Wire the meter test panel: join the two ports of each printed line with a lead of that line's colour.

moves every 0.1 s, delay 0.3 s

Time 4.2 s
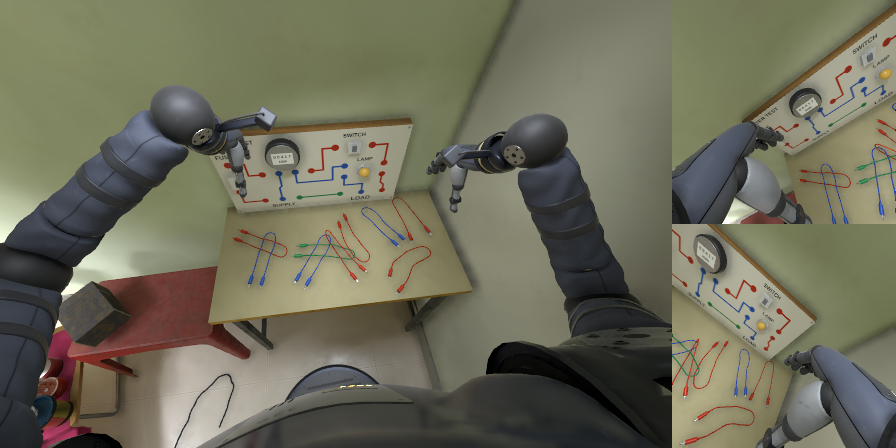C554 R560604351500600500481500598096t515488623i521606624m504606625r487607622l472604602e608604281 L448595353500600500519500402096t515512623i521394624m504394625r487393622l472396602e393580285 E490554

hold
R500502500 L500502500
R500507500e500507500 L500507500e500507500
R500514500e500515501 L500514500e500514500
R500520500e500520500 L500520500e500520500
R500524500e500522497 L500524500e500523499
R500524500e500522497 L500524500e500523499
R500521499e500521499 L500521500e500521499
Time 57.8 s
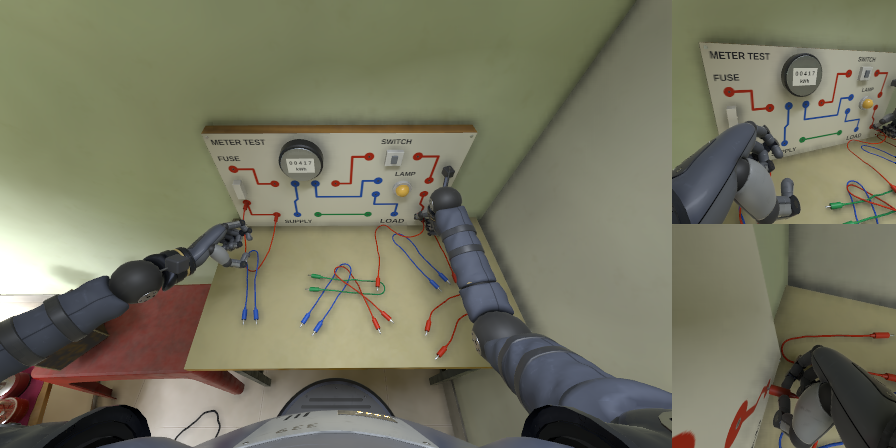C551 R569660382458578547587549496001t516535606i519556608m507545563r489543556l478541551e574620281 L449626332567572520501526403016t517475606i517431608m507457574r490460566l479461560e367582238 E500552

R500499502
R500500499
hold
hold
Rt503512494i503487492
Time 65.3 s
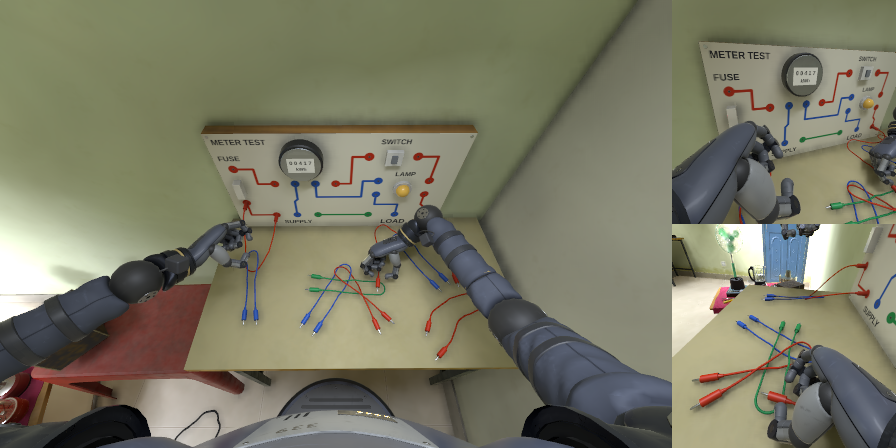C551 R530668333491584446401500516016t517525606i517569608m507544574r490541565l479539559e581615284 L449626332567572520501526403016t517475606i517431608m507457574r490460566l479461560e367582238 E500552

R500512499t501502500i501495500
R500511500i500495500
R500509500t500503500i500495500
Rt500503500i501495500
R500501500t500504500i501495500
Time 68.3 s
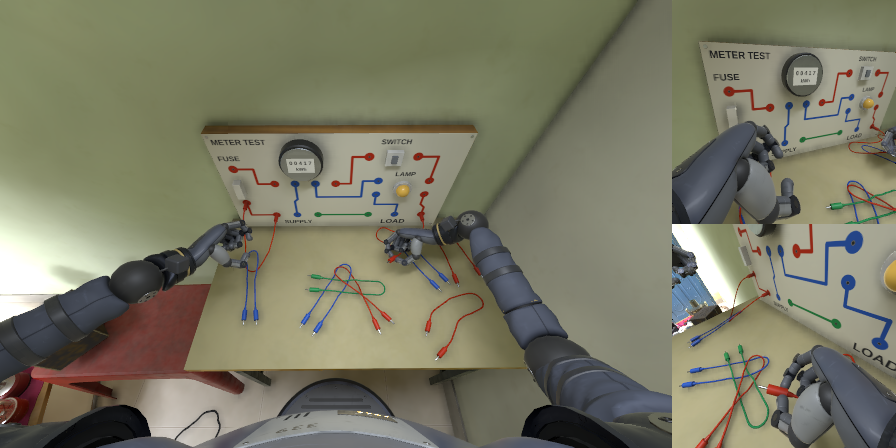C551 R539654341447569450441512580001t518534606i520556608m507545563r490542556l478542551e593619269 L449626332567572520501526403016t517475606i517431608m507457574r490460566l479461560e367582238 E500552

R508493506494518500500
R508493506494518500500
R508492505494518501500
R508493505494518501500
R508493506494518501500
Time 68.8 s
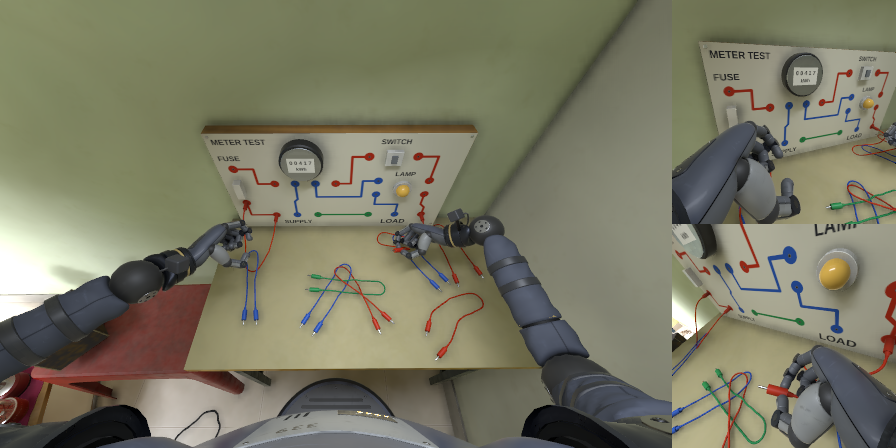C551 R543650345431563464471521593001t518534606i520556608m507545563r490542556l478542551e598619261 L449626332567572520501526403016t517475606i517431608m507457574r490460566l479461560e367582238 E500552

R508494506494518501500
R508494506494518500500
R508495505493518500500
R507496505493518501500
R507496506494518501500
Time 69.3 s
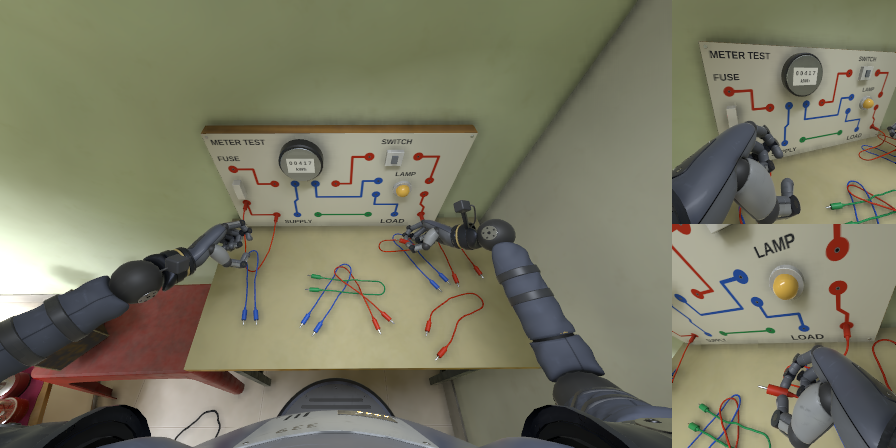C551 R547646349421559483503532595001t518534606i520556608m507545563r490542556l478542551e599620255 L449626332567572520501526403016t517475606i517431608m507457574r490460566l479461560e367582238 E500552

R508496506494518500500
R508496506494518500500
R507496506494518501500
R507495506494518501500t502507496r500501499
R507495505494518500500
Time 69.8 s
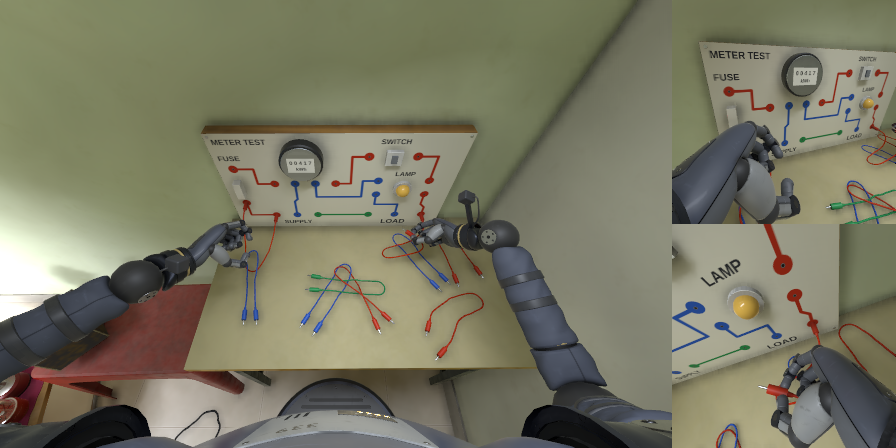C551 R552644353418558503534543584001t518534606i520556608m507545563r490542556l478542551e598621252 L449626332567572520501526403016t517475606i517431608m507457574r490460566l479461560e367582238 E500552

R507495506494518500500
R507496506494518501500
R507496506494518501500
R508495505493518500500
R508495505493518500500
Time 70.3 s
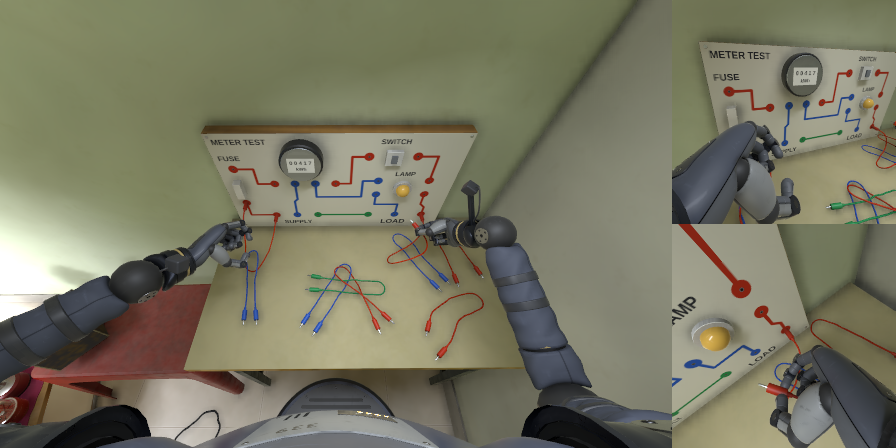C551 R556641357423558524559552562001t519534606i520556609m507545563r490543556l478542551e593624253 L449626332567572520501526403016t517475606i517431608m507457574r490460566l479461560e367582238 E500552

R507495506494518501500
R506495508494517501500
R507496513494517500500
R507496519494517500500
R506496524494517500500
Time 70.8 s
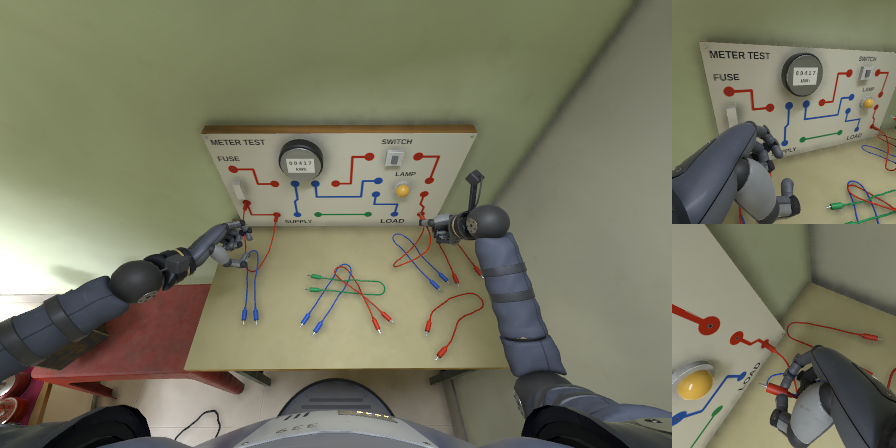C551 R560639361433561542574558533001t519534606i520556609m507545563r490543556l478542551e586626258 L449626332567572520501526403016t517475606i517431608m507457574r490460566l479461560e367582238 E500552

R505496526495515500500
R503497521496511500500
R502498513498507500500
R501499505499503500500
hold
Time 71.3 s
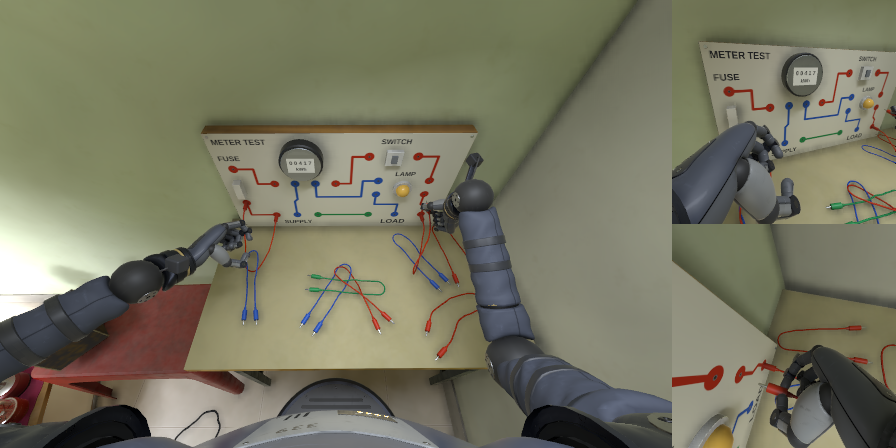C551 R564637372448566554579561502001t519534606i520556609m507545563r490543556l478542551e578623272 L449626332567572520501526403016t517475606i517431608m507457574r490460566l479461560e367582238 E500552

R500500500500500500500
Rt500507497i500491494
hold
hold
hold
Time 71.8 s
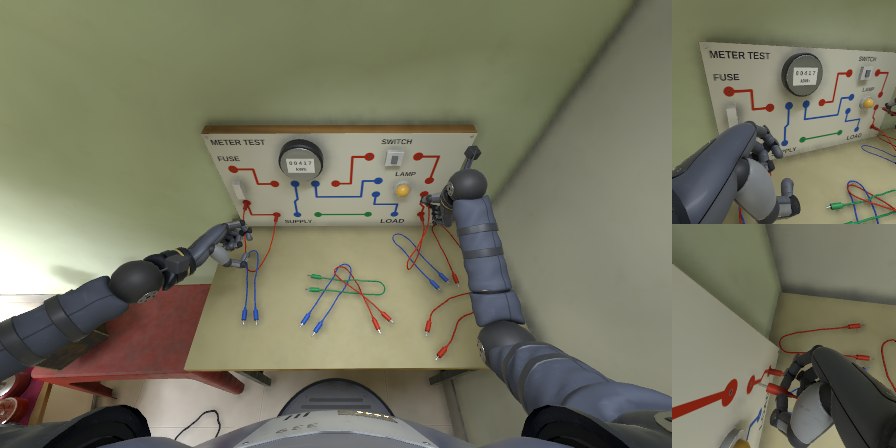C551 R565636376452567556579561495001t519534606i520556609m507545563r490543556l478542551e576622277 L449626332567572520501526403016t517475606i517431608m507457574r490460566l479461560e367582238 E500552

hold
hold
hold
hold
hold
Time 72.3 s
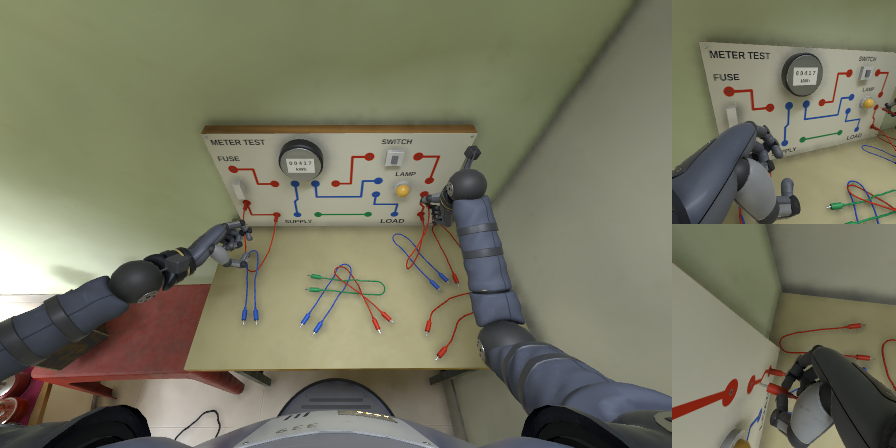C551 R565636376452567556579561495001t519534606i518556608m507545563r490543556l478542551e576622277 L449626332567572520501526403016t517475606i517431608m507457574r490460566l479461560e367582238 E500552

R501501502499497500500
R501501504498493500500
R501501506498491500500
R501501507498492500500
R500500507
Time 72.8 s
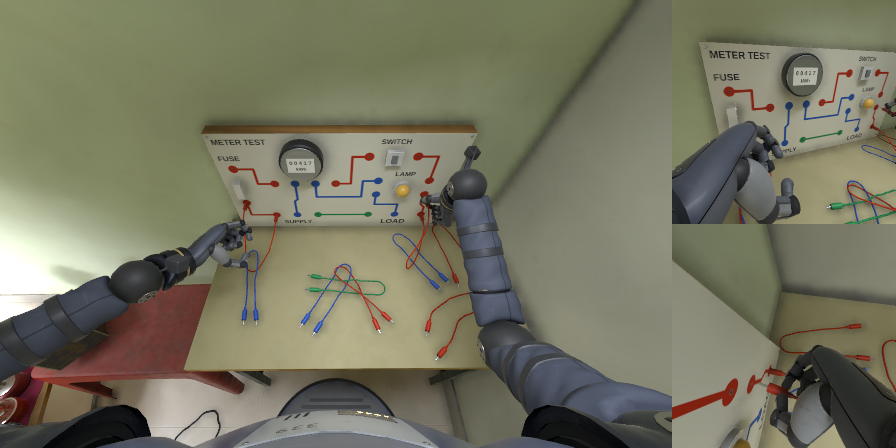C551 R565637376451568554579561497001t519534606i518556608m507545563r490543556l478542551e576621277 L449626332567572520501526403016t517475606i517431608m507457574r490460566l479461560e367582238 E500552

R500500507499499500500
R499500505
R500500504t500506498
hold
hold
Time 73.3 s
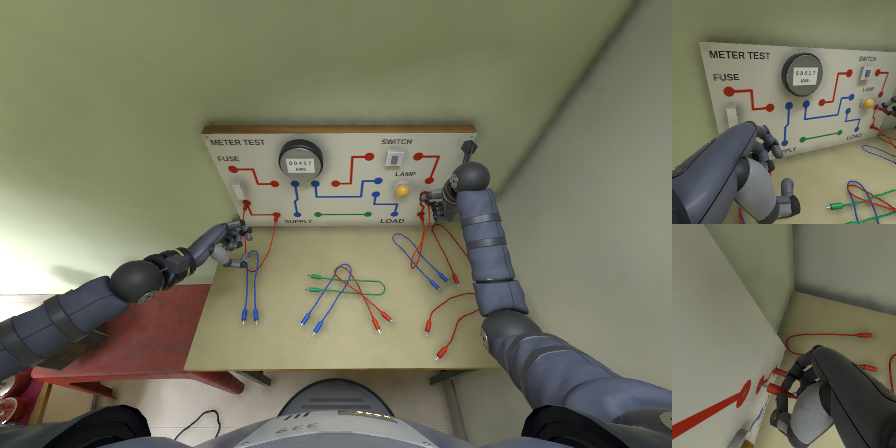C551 R565637379445569547579561503001t519534606i518556608m507545563r490543556l478542551e578619281 L449626332567572520501526403016t517475606i517431608m507457574r490460566l479461560e367582238 E500552

hold
hold
hold
R499499502t501510495i503488492
Rt501513494i503486491
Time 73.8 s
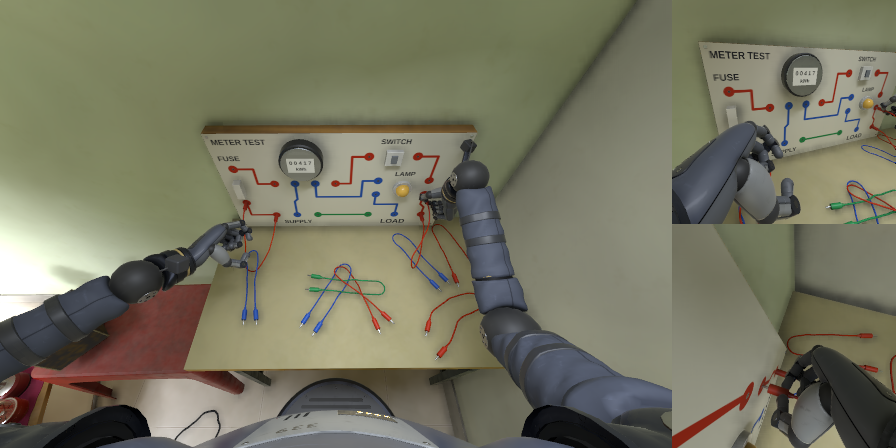C551 R565637380445569547579561503001t518534606i519556608m507545563r490543556l478542551e577618282 L449626332567572520501526403016t517475606i517431608m507457574r490460566l479461560e367582238 E500552

R499499504i503485491
R499499505
R499499506
R499499506
R499498507
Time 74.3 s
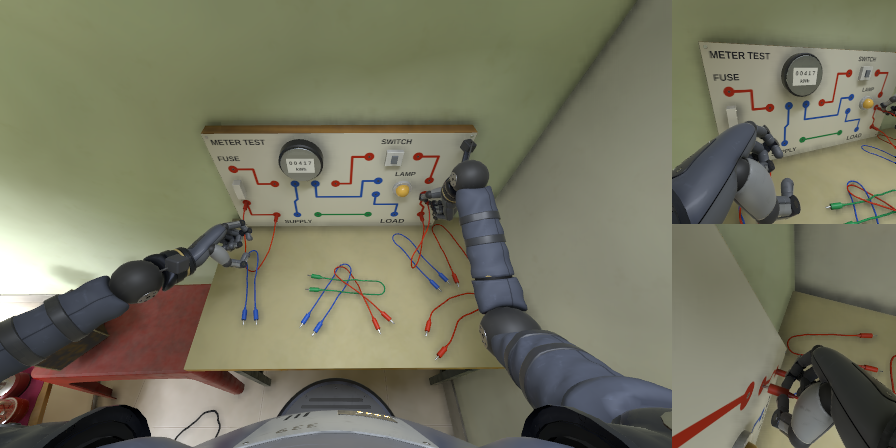C551 R565637380445569547579561503001t518534606i519556608m507545563r490543556l478542551e577618282 L449626332567572520501526403016t517475606i517431608m507457574r490460566l479461560e367582238 E500552

R498498507
R498499508
R498499508
hold
hold
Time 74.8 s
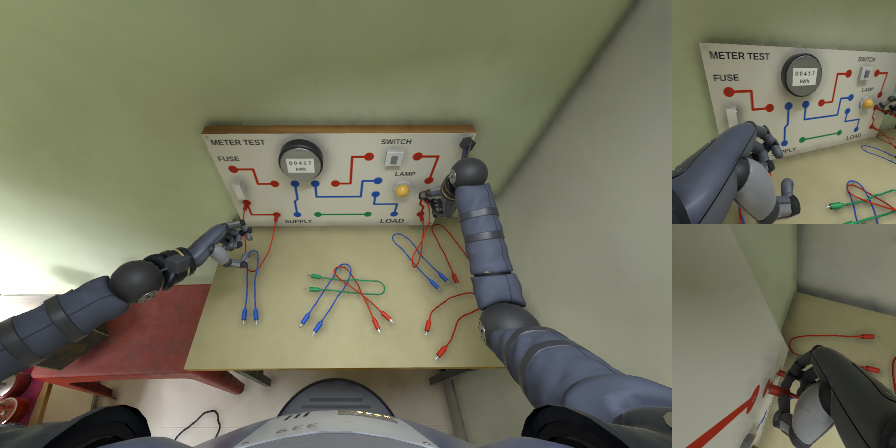C551 R565637382445570547579561502001t516535606i519556608m507545563r490543556l478542551e577617284 L448626332567572520501526403016t517475606i517431608m507457574r490460566l479461560e367582238 E500552

hold
R498498505t506515492i504483487
R498498504t506516492i504482487
R498498503
R498498502
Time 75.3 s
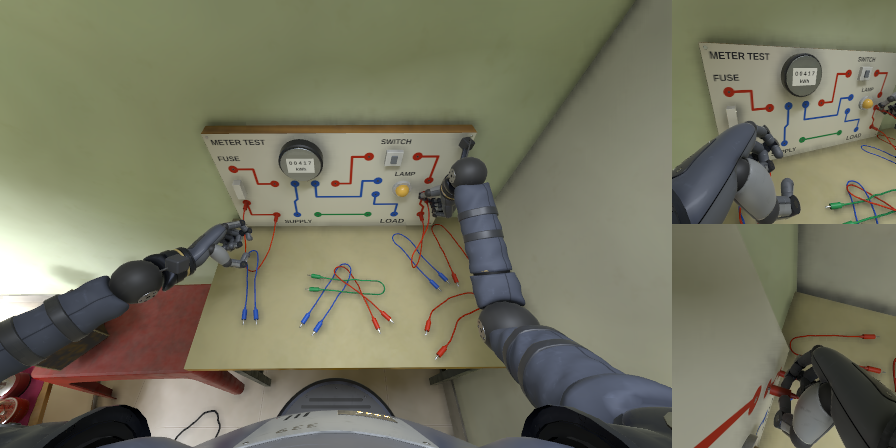C551 R565637383445570547579561502001t515535606i519556608m507545563r490543556l478542551e577617284 L448626332567572520501526403016t517475606i517431608m507457574r490460566l479461560e367583238 E500552

R498498504
R498498507
R498498509
R498498509
R498498508
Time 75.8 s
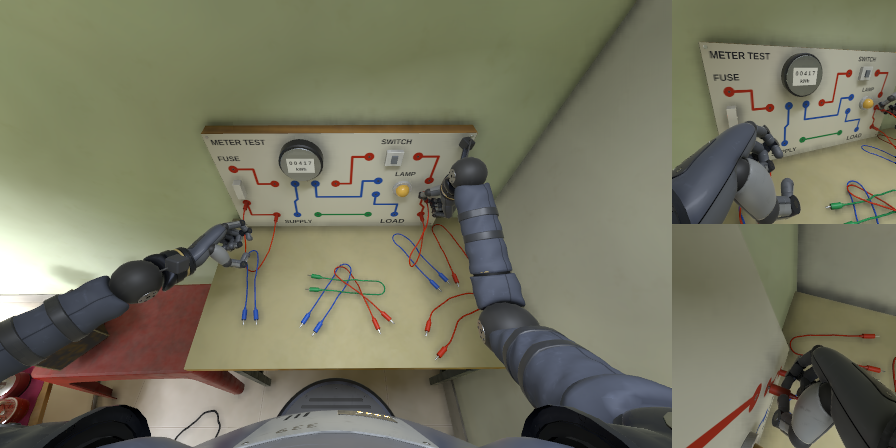C551 R565637382445570547579561502001t517535606i518556608m507545563r490543556l478542551e577617284 L448626332567572520501526403016t517475606i517431608m507457574r490460566l479461560e367582238 E500552

R499498510
hold
Rt503517490i504482488
hold
hold
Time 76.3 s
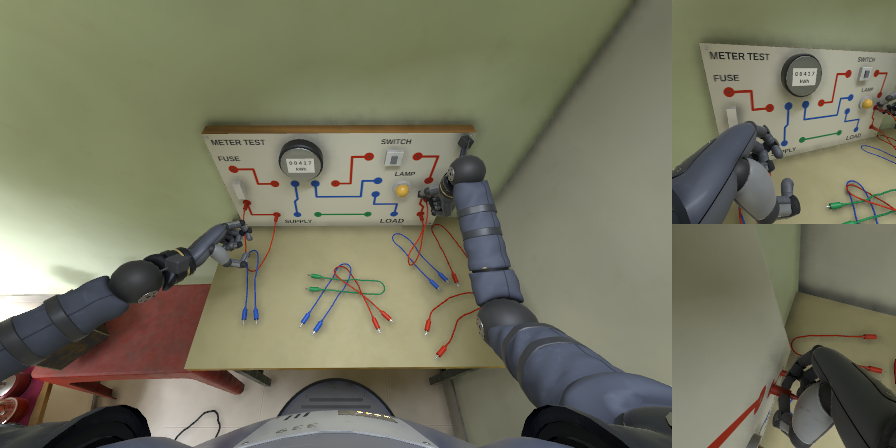C551 R565637384445570546579561502001t516535606i518556608m507545563r490543556l478542551e576616286 L449626332567572520501526403016t517475606i517431608m507457574r490460566l479461560e367583239 E500552

R499499503
R500500499
R500501499
Re504499499
R500500500
hold
Rt502513493i503486491
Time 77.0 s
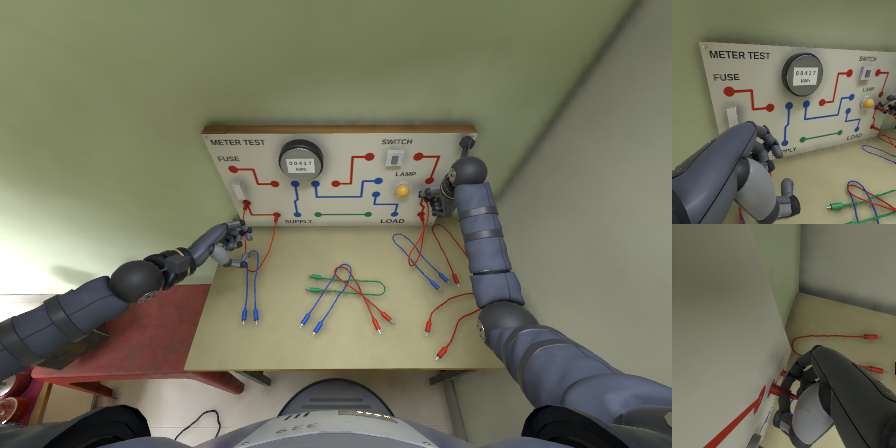C551 R565637383445569547579561503000t516535606i518556609m507545563r490543556l478542551e576617284 L449626332567572520501526403016t517475606i517431608m507457574r490460566l479461560e367582238 E500552

Rt501505498i501495498
Rt500499500i500501500
Rt500497500i500502500
Rt500496501i499503500
Rt500495501i499504500
Rt500490501i499512499m500499505r500498504l501498502
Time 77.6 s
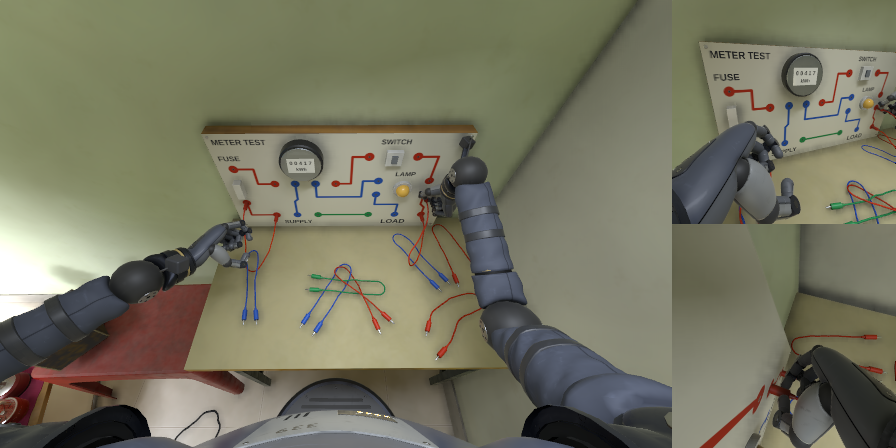C551 R565637383445569547579561503002t516534606i518557609m507545563r490543556l478542551e578617284 L449626332567572520501526403016t517475606i517431608m507457574r490460566l479461560e367583238 E500552

Rt500492501i499510499m500499506r500499503l501497503
Rt501497500m500500506r500498507l501498506
Ri500501499m499500506r500500504l500500504
Rm499500506r500499503l500500503
R501498499r500500502l500500502
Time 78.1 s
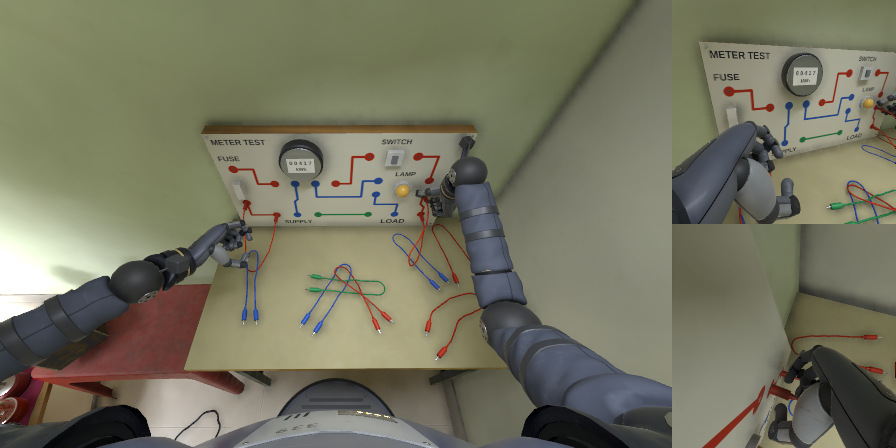C551 R565637383445569547579561503017t516524607i517568608m507544567r490542558l479540553e577617284 L449626332567572520501526403016t517475606i517431608m507457574r490460566l479461560e367583238 E500552

R503496497m500500502
R506494493r500500502l500500502
R508491489r500500502
R510487484
R511486478500499500500r500499501
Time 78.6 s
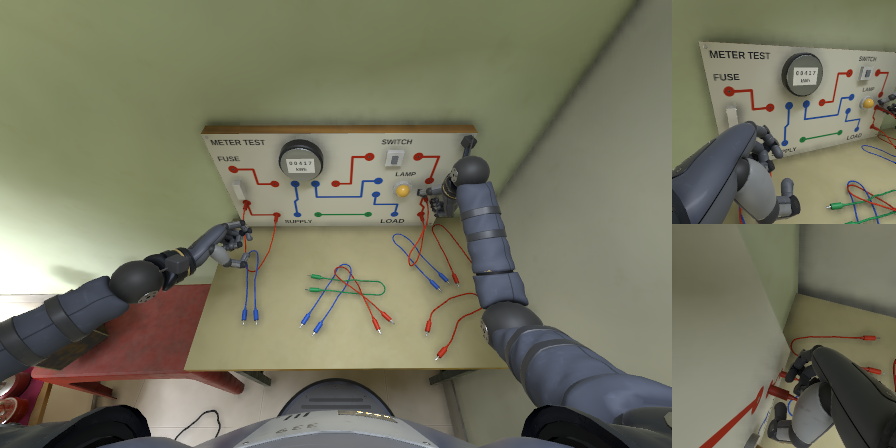C551 R566636382445569547579561503016t517525607i517569607m506544574r490541564l478539558e578617284 L449626332567572520501526403016t517475606i517431608m507457574r490460566l479461560e367582238 E500552

R509488475500496500500
R505492475500492500500
R500496478500487499500
R496501481500484499500
R494504483500482499500
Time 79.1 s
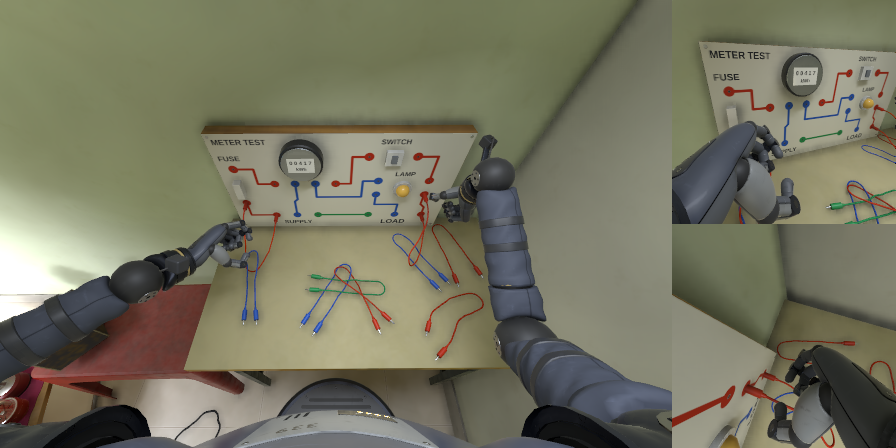C551 R571629371444569545579561506016t517525607i517569607m506544574r490540566l478539559e583619278 L449626332567572520501526403016t517475606i517431608m507457574r490460566l479461560e367582238 E500552

R493505483500481499500
R493504483500481499500
R492504483500481499500e514498489
R492504484500480499500
R492505484500480499500
